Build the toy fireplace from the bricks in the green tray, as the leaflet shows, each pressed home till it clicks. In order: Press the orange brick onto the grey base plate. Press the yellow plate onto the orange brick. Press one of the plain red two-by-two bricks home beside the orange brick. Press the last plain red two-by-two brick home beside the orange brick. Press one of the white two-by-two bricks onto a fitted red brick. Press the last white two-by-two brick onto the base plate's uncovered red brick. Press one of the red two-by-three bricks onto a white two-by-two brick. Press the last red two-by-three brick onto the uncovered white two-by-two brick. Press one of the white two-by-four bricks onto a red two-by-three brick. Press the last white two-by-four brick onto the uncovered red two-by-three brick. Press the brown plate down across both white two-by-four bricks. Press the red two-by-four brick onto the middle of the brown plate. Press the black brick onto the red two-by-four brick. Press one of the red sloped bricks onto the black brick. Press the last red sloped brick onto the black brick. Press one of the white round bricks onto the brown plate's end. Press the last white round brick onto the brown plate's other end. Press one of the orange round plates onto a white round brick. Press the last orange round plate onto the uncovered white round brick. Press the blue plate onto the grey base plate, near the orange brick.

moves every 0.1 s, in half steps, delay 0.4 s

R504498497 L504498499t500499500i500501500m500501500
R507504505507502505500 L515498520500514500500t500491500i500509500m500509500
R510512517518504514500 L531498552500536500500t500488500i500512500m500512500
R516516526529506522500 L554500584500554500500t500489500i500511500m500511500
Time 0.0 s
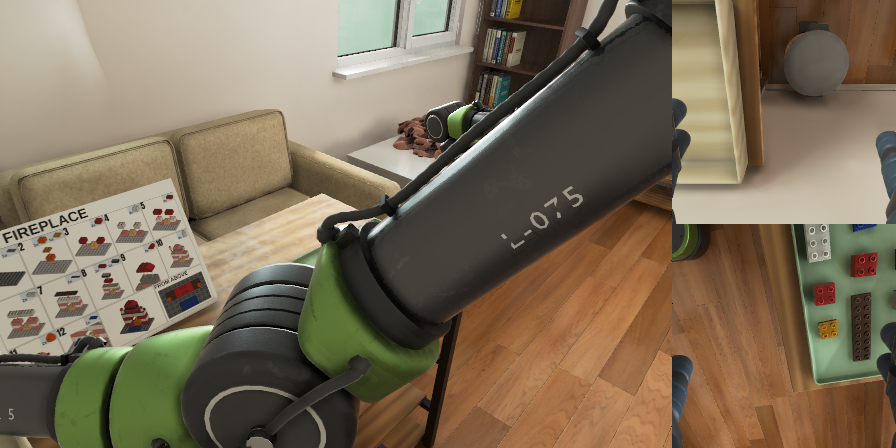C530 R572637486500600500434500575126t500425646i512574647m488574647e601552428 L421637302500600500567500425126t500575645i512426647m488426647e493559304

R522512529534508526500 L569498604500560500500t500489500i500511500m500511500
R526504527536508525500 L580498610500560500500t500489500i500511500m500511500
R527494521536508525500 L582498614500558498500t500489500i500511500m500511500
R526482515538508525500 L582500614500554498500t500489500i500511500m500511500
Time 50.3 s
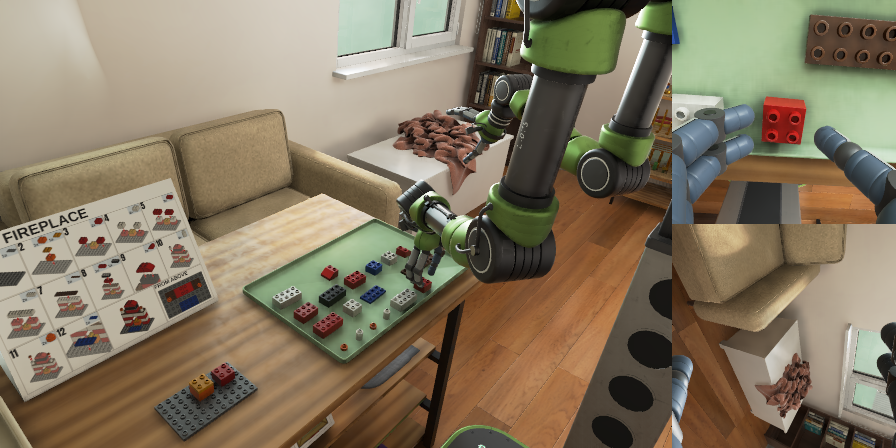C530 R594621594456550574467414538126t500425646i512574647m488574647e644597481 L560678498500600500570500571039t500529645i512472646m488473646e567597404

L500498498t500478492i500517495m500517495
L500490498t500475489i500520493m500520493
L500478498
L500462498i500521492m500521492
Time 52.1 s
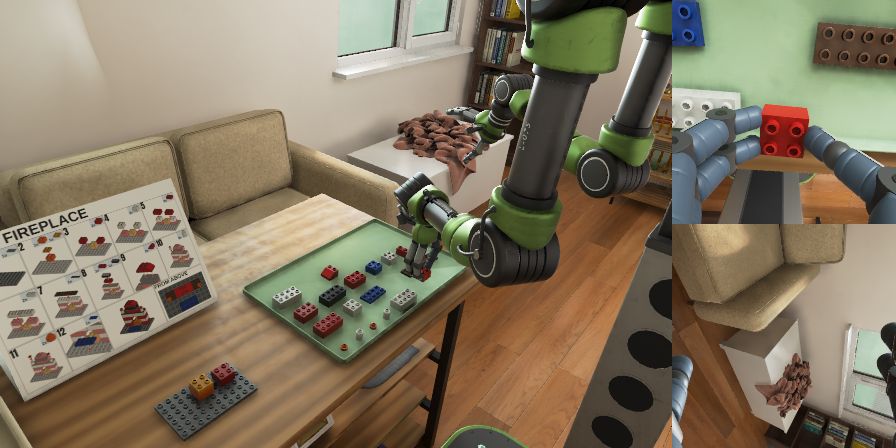C530 R594621594456550574467414538126t500425646i512574647m488574647e644597481 L558672496500600500570500572025t500521644i512478646m488479646e567597401

L394498418498460502500
L394496418498460502500
L394498416498458502500
L392496416498458502500
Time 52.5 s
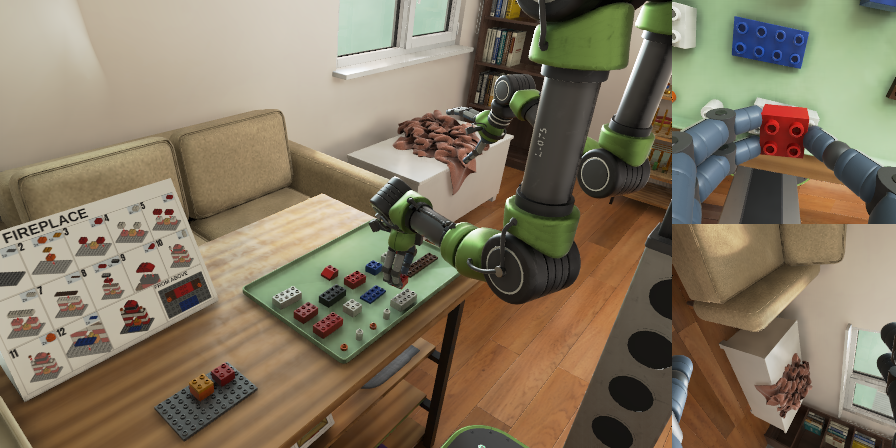C530 R594621594456550574467414538126t500425646i512574647m488574647e644597481 L540669482501600500554499584025t500521644i512478646m488479646e572597393

L392496416496458501500
L392496418496460501500
L392498418496460503500
L392498418496460503500
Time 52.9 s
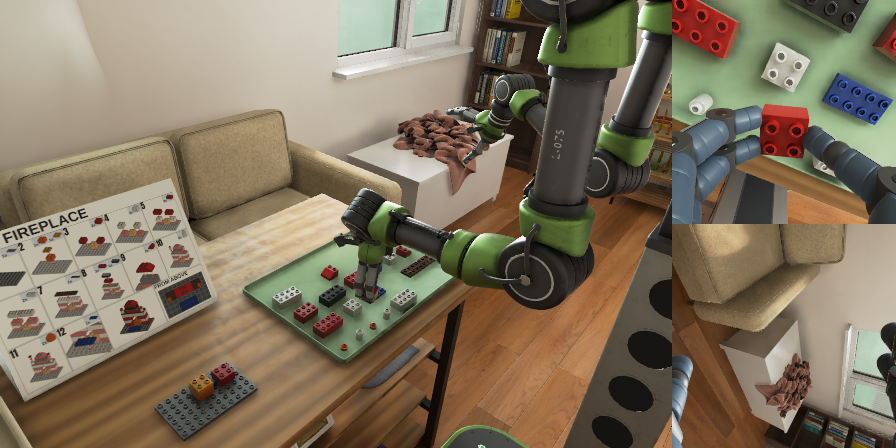C530 R594621594456550574467414538126t500425646i512574647m488574647e644597481 L522668468501600500533500595025t500521644i512478646m488479646e576597392

L392496416498460502500
L392496416498458500500
L392496416498458500500
L392496418496458503500
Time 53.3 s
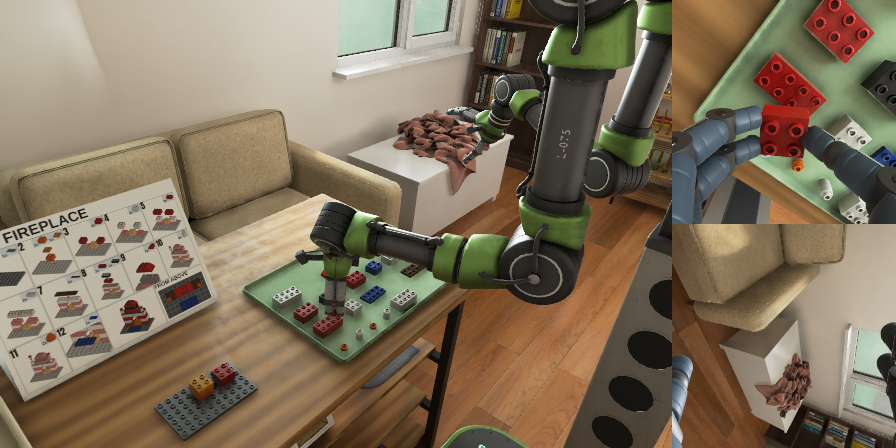C530 R594621594456550574467414538126t500425646i512574647m488574647e644597481 L503668454502600499509501600025t500521644i512478646m488479646e576597396

L392496418496460503500
L392496416496460503500
L392496416496460501500
L392496418498460500500
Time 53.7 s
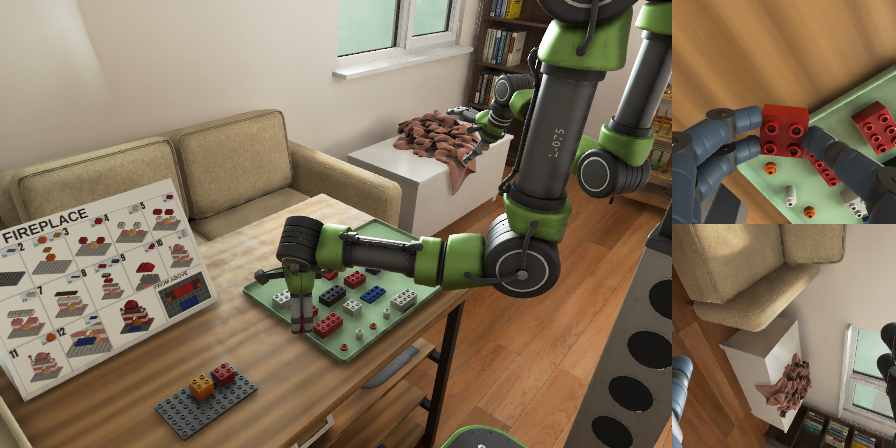C530 R594621594456550574467414538126t500425646i512574647m488574647e644597481 L485667440502600499484501599025t500521644i512478646m488479646e569597401

L394496418498460500500
L394496418496458503500t500478491
L394502418496460503500
L401522423496460503500
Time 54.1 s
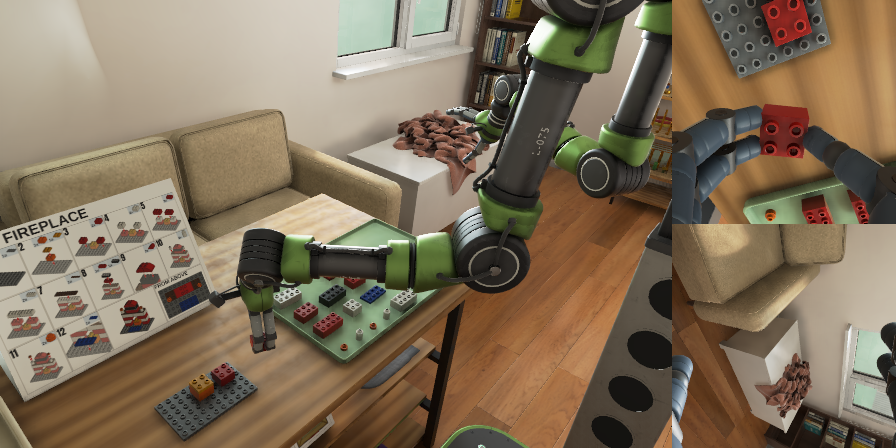C530 R594621594456550574466414538126t500425646i512574647m488574647e644597481 L466667426502600498461503592025t500521644i512478646m488479646e557597402

L412544431498462502500
L439558452498474502500
L466560472
L488542489
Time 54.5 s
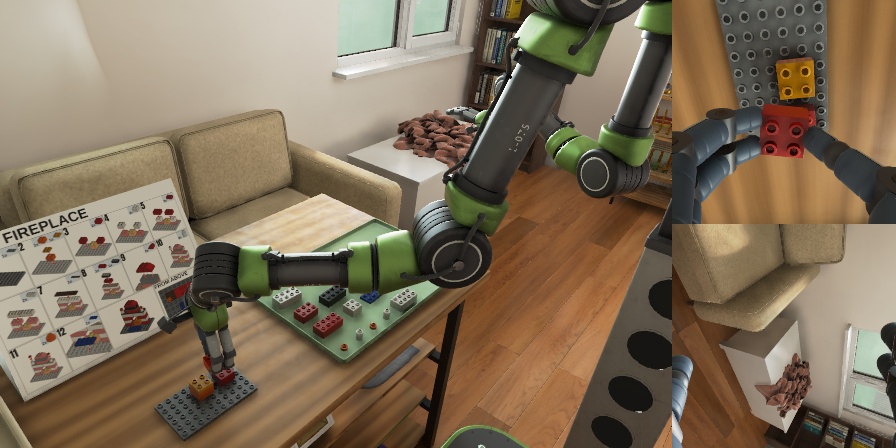C530 R594621594456550574466414538126t500425646i512574647m488574647e644597481 L448667412503600497440504580025t500521644i512478646m488479646e542594401

L499520496
hold
hold
hold
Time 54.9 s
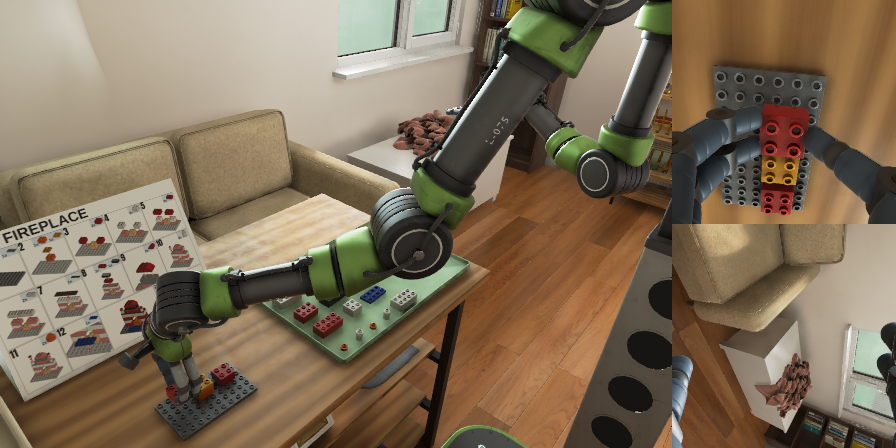C530 R594621594456550574466414538126t500425646i512574647m488574647e644597481 L435676402503600497427504569025t500521644i512478646m488479646e527588398

hold
hold
hold
L504498501
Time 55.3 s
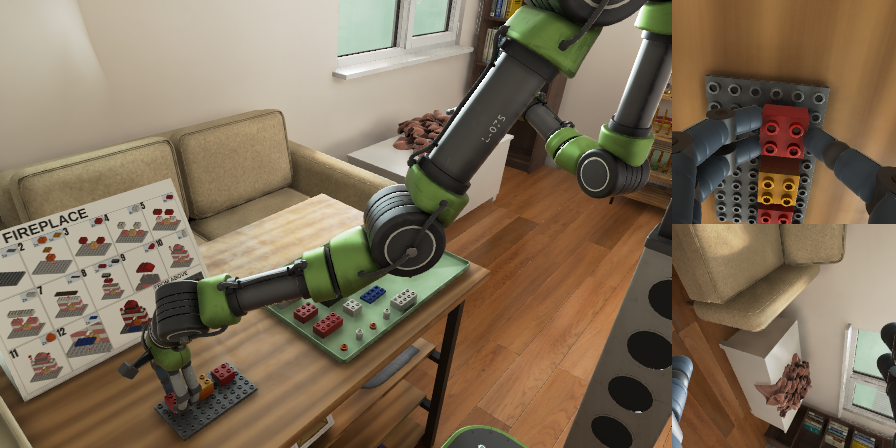C530 R594621594456550574466414538126t500425646i512574647m488574647e644597481 L435679402502600497427504569025t500521644i512478646m488479646e526588398

hold
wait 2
L502500500
L502502500
L502504500
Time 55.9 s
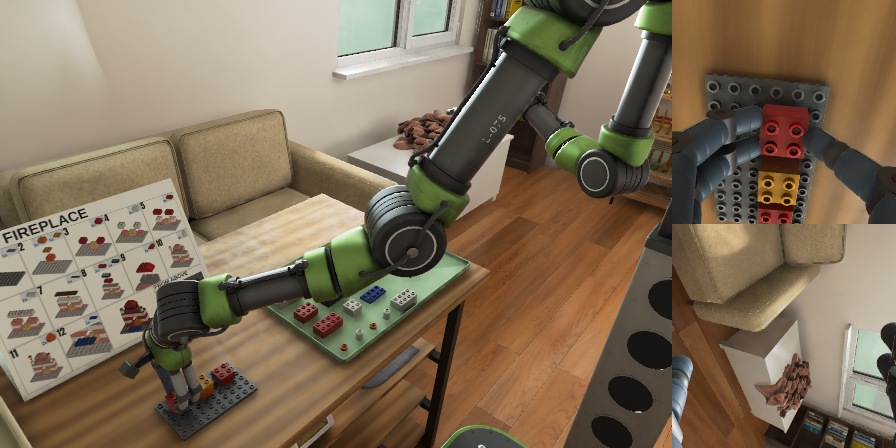C530 R594621594456550574466414538126t500425646i512574647m488574647e644597481 L435679402502600497427504569025t500521644i512478646m488479646e526588398

L502504500
L502504500
L502504500
L502506500
L502508500
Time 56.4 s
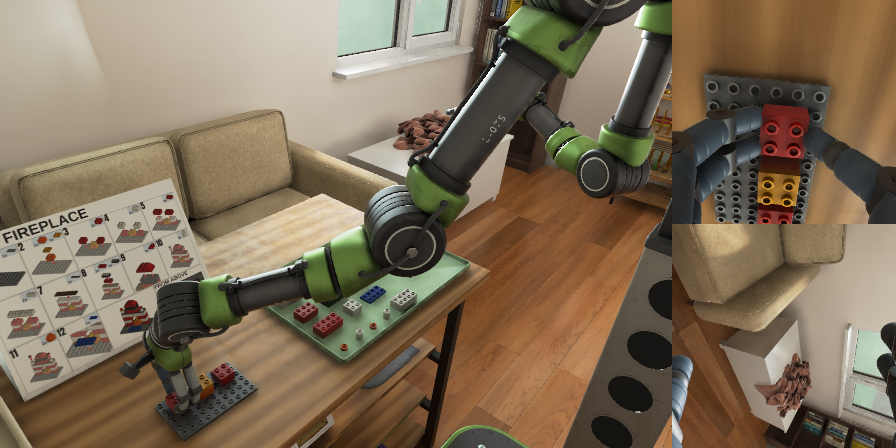C530 R594621594456550574466414538126t500425646i512574647m488574647e644597481 L435679402502600497427504569025t500521644i512478646m488479646e526588398

L504512499
L504514499
L504518499
L504518499
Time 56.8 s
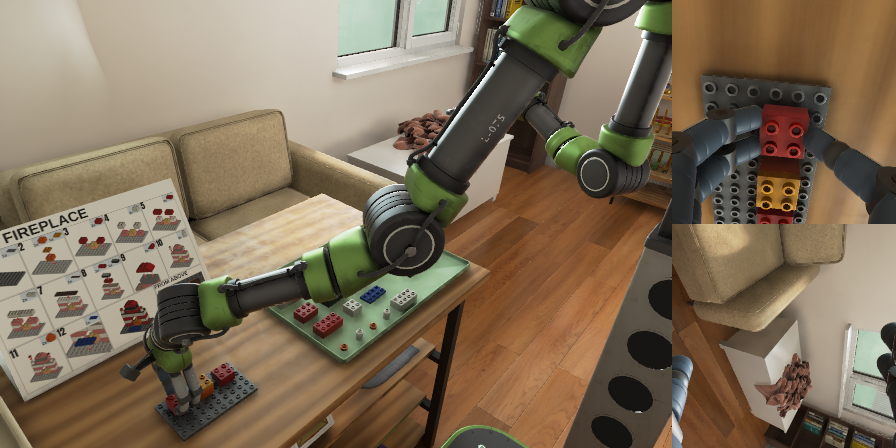C530 R594621594456550574466414538126t500425646i512574647m488574647e644597481 L435680402502600497427504569025t500521644i512478646m488479646e525587398

hold
hold
hold
hold
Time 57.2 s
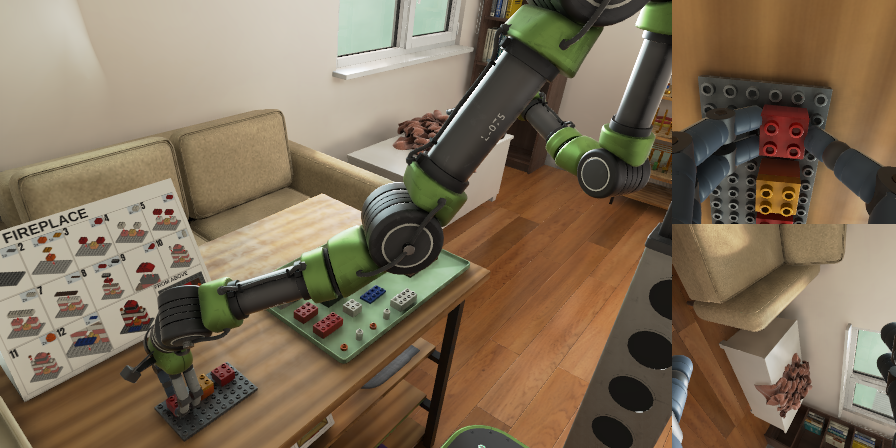C530 R594621594456550574467414538126t500425646i512574647m488574647e644597481 L435681402502600497427504569025t500521644i512478646m488478646e524587398

L504508499t500489497i500511497m500511497
L504500499t500501500i500501500m500501500
L504500499t500502500i500499500m500499500
L504498499t500502500i500498500m500498500
L504486499t500503500i500497500m500497500
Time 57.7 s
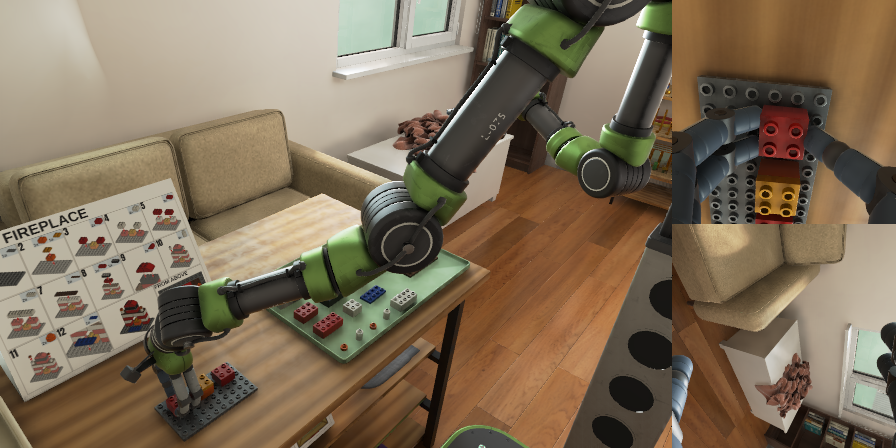C530 R594621594456550574467414538126t500425646i512574647m488574647e644597481 L435681402502600497427504568025t500521644i512478646m488478646e524587398

L505470503t500500499i500500499m500500499
L516450516500502500500t500504500i500496500m500496500
L533440534500506500500t500505501i500496500m500496500
L557450561500518500500
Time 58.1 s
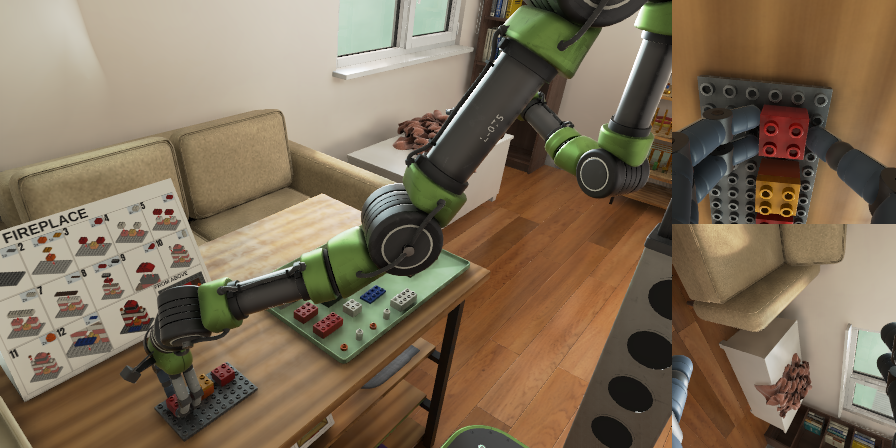C530 R594621594456550574466414538126t500425646i512574647m488574647e644597481 L435681402502600497427504569031t500524644i512476646m488476646e525587398

L576466583500530500500m500497501
L588482597500538498500t500502501
L591492603502540498500
L591498603502540498500i500499501
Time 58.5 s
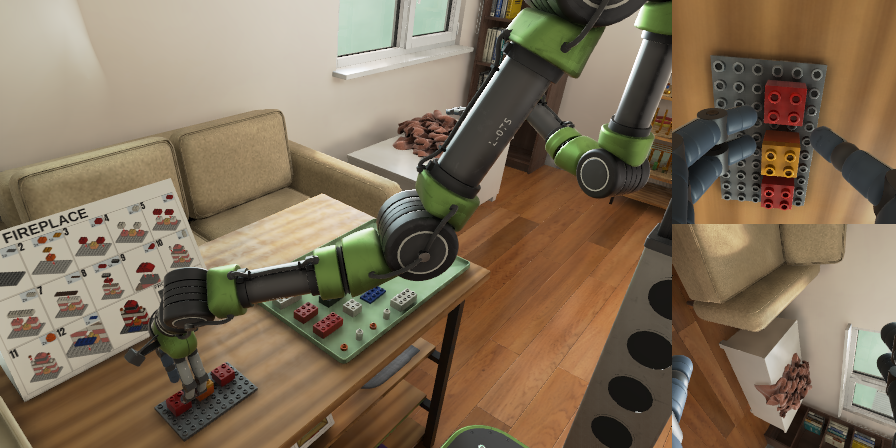C530 R594621594456550574466414538126t500425646i512574647m488574647e644597481 L438673406502600497429504570038t500528644i512472646m488473646e531590399

L591500603502540498500
L593500602502540500500
L593500602502540500500
L593500602504540499500
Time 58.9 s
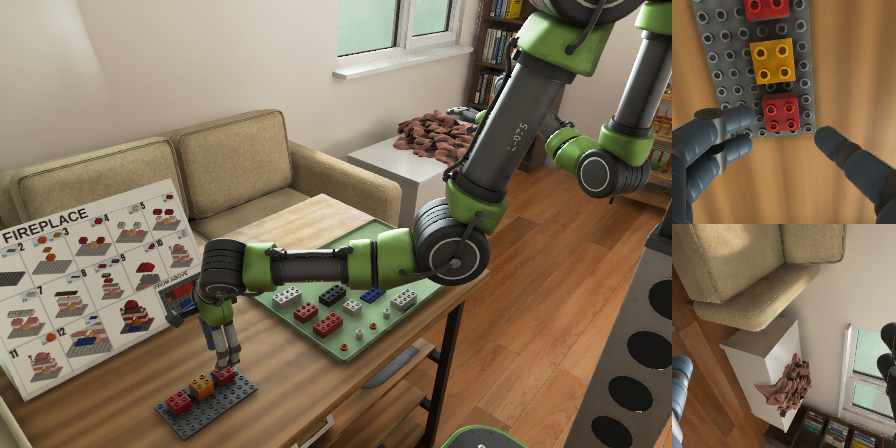C530 R594621594456550574466414538126t500425646i512574647m488574647e644597481 L452670422502600496445504584042t500530645i512471646m488470647e544594402

L591500603504540497500
L591500603502540498500
L591500603502540498500
L590500601502540500500
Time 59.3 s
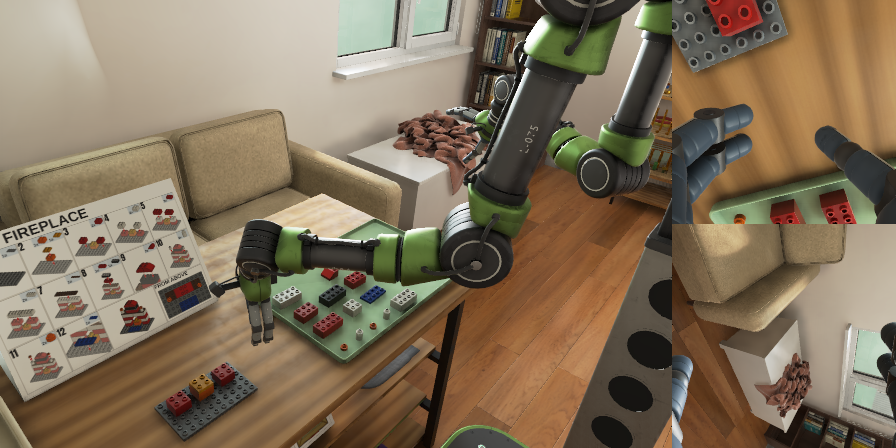C530 R594621594456550574466414538126t500425646i512574647m488574647e644597481 L468670440501600496467504594043t500531645i512470647m488470647e554596404

L590498601504540499500
L590498601504542499500
L591498603504542497500
L591500603504540497500
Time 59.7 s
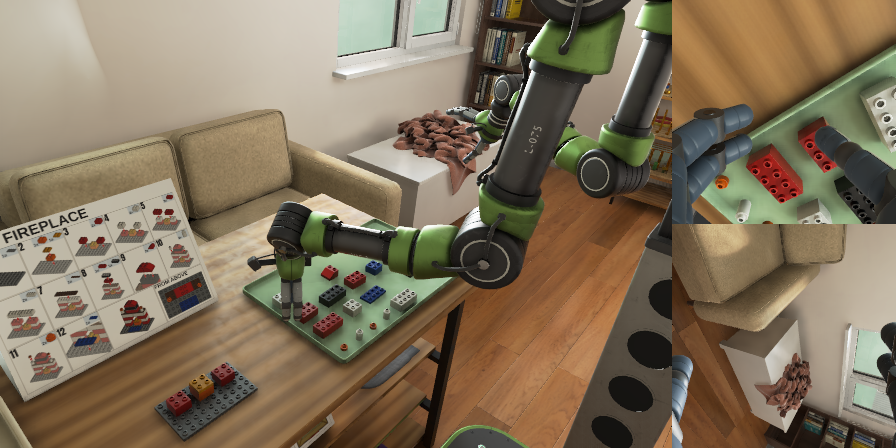C530 R594621594456550574466414538126t500425646i512574647m488574647e644597481 L483670458501600496490504599043t500531645i512470647m488470647e560597404

L591500603502540498500
L591500603502540500500
L591498603504540499500
L591500603504540497500
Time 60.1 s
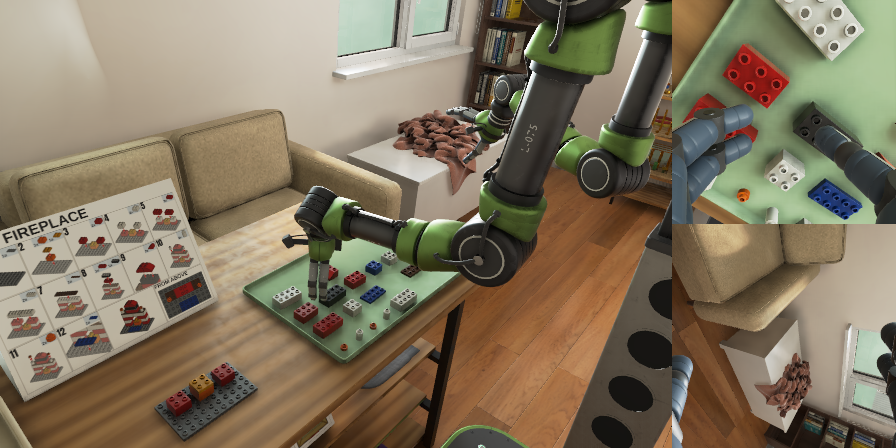C530 R594621594456550574466414538126t500425646i512574647m488574647e644597481 L499670476500600497515503599043t500531645i512470647m488470647e562597405

L591498603504540497500
L591500603502540498500
L591500603502540500500
L591500603504540499500
